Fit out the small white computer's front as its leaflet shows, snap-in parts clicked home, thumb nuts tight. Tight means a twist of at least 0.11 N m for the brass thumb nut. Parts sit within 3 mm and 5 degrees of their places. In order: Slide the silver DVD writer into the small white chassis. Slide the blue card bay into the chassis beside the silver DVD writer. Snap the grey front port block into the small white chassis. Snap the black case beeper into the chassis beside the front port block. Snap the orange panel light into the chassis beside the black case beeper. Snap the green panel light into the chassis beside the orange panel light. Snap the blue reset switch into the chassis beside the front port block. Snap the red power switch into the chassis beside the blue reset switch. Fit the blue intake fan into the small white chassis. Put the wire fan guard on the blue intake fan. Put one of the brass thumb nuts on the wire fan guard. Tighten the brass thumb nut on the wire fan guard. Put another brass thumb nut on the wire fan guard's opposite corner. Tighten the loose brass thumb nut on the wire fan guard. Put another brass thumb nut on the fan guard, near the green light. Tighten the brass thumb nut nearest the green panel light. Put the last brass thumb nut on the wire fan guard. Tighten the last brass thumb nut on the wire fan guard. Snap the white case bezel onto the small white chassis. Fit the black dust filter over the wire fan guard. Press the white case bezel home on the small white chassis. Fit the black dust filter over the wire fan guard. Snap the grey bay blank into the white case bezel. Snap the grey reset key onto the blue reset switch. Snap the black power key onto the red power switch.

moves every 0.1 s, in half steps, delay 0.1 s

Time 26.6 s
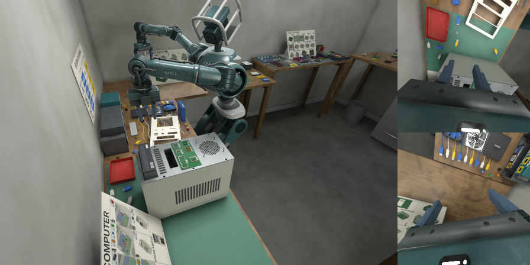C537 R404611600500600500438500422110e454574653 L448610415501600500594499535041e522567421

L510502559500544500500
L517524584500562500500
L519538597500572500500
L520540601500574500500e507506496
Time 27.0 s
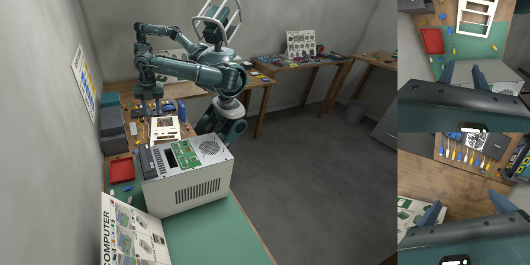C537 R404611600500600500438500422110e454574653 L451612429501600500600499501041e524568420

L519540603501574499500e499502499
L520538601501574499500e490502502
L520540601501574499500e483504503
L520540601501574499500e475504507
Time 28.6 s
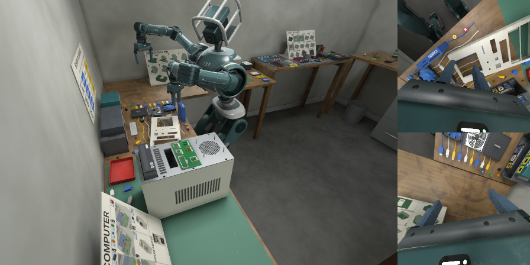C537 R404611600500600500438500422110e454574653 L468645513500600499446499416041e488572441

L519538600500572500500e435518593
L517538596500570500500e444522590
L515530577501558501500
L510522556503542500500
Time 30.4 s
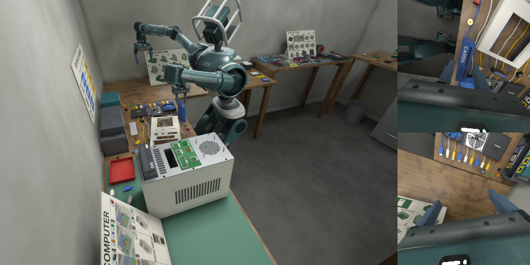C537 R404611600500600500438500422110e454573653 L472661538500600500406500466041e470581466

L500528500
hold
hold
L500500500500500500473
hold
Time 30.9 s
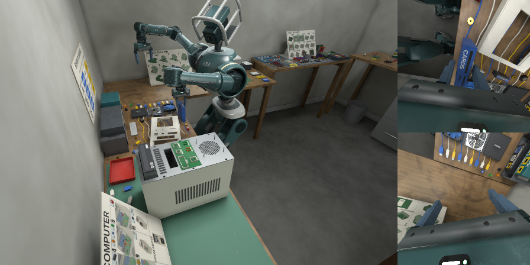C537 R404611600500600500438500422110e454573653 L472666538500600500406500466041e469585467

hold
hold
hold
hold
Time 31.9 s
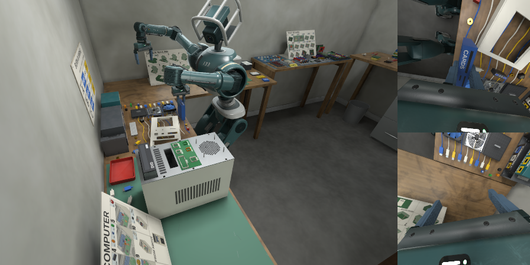C537 R404611600500600500438500422110e454573653 L472660538500600500406500466025e470582466

L502422436500498500500
L503442412
L501454400
L501456397
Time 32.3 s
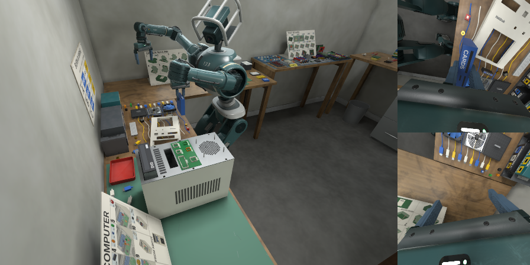C537 R404611600500600500438500422110e454574653 L472645525500600501406500465025e479574452

L502456395e582492412
L504458397e589492419
L504456397
L502456395
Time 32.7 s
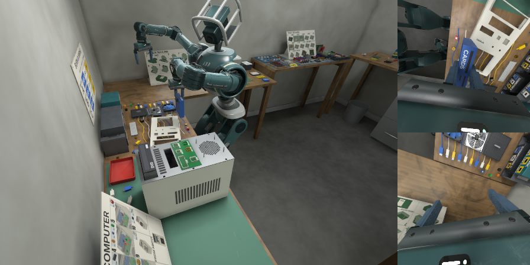C537 R404611600500600500438500422110e454573653 L472636504500600501406500465025e496573432

L502456395
L502458395499498499500
L501458397
L501456397
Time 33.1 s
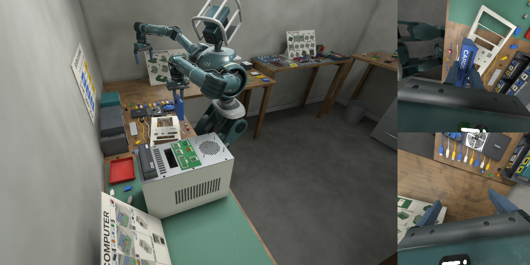C537 R404611600500600500438500422110e454574653 L473627483500600501406500465025e516576420

L501456397e573510478
L502456395
L502456395
L499456395
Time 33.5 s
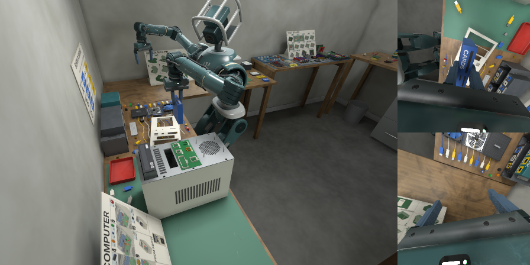C537 R404611600500600500438500422110e454573653 L473618461500600500407500464025e531579415

L499456395
L501458394
L501458394
L501460394e516496501
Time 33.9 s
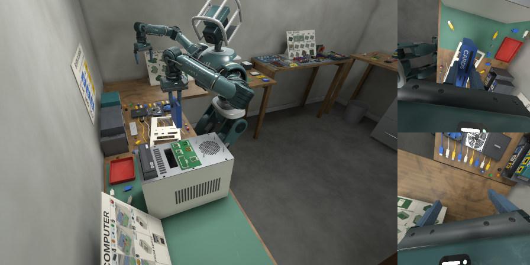C537 R404611600500600500438500422110e454573653 L474609440500600500407500464025e539581414

L501464394e511488502
L501470391e507484504
L500478388499498499500e503480506
L500484385e499480507
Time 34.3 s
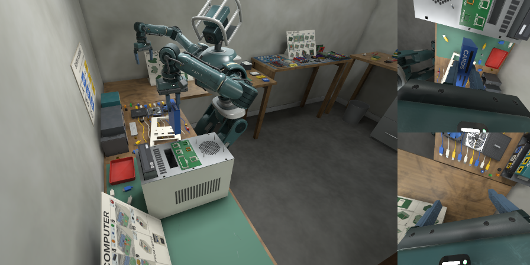C537 R404611600500600500438500422110e454573653 L474601418500600500407500464025e541580414

L500490385e485484505
L500496388e477490504
L502500390e472488507
L501502397
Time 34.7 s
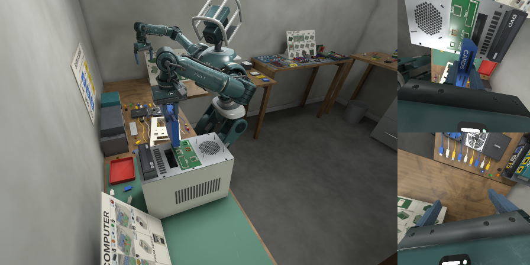C537 R404611600500600500438500422110e454573653 L474599395501600501407501464025e539577415

L500514424497498500500
L498524455
L499520480
hold
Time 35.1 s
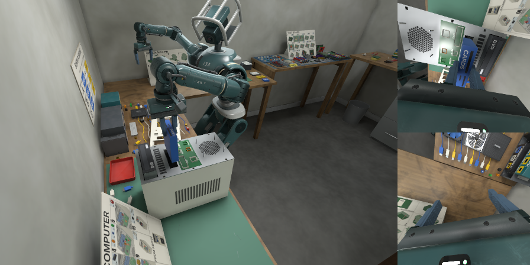C537 R404611600500600500438500422110e454574653 L474602379500600500407501463025e534576416

hold
hold
L496510502
L493520502499502501500
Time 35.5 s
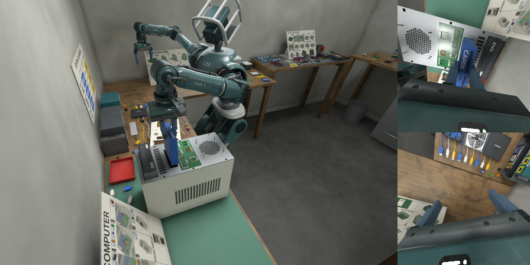C537 R404611600500600500438500422110e454574653 L474603378501600500407500463025e534576415

L493524502
L497518500
L500510500
L500504500
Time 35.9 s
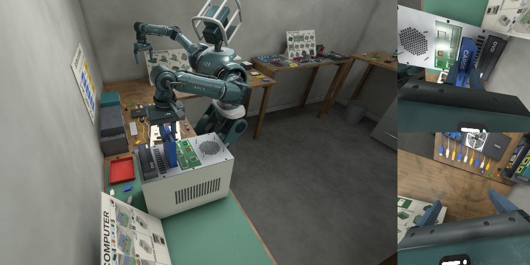C537 R404611600500600500438500422110e454574653 L473607379500600499407500464025e535578415

hold
hold
L500524500
L500552500
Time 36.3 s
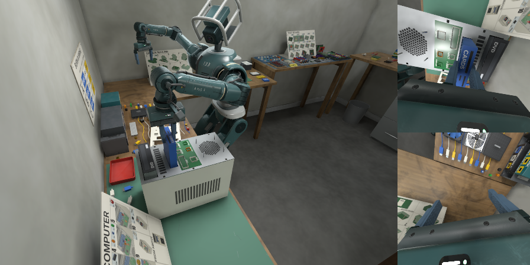C537 R404611600500600500438500422110e454574653 L473608379500600499407500464025e535578415

L500568500
L500564500
L500550500
L500536500
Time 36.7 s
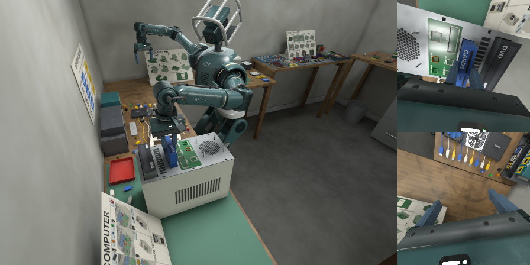C537 R404611600500600500438500422110e454574653 L474620379500600499407500464025e538584413

L500526500
L500522500
L500522500
L500528500e504500498
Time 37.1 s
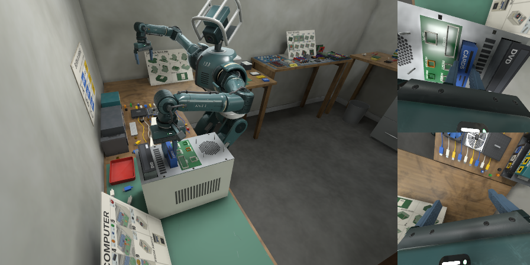C537 R404611601500600500438500422110e454573653 L474625379500600499407500464025e539586413

L500530500
L500528500501500499500
L500516500
L500504500
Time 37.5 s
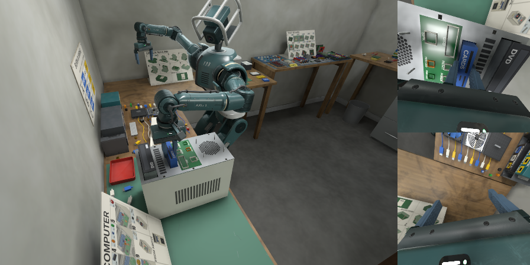C537 R404611601500600499438500422110e454574653 L474625379499600499407499464025e539585413

L500498500
L500494500
hold
hold
L500498500500500500500
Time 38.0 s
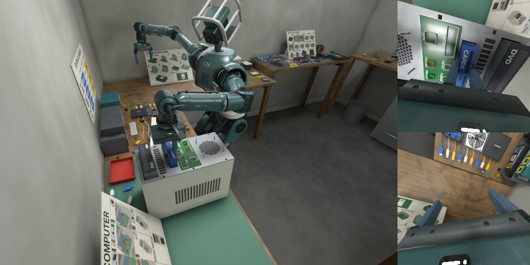C537 R404611600500600500438500422110e454574653 L474625379500600499407500464025e540585413

hold
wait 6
L500500500500500500510
L500500500500500500508
hold
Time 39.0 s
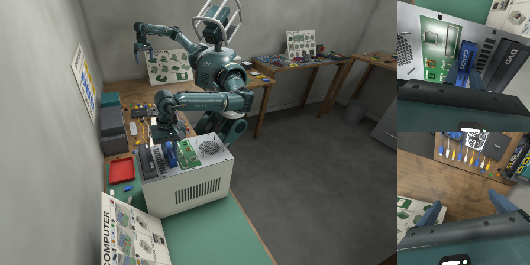C537 R404611600500600500438500422110e454574653 L473625379500600499407500464030e540585413

hold
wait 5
L501500501
hold
hold
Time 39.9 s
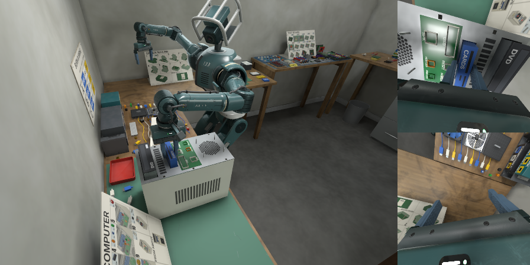C537 R404611600500600500438500422110e454574653 L474625379500600499407500464033e540585413

L500494500
L499464501
L497434509500500500540
L489436541500502500500
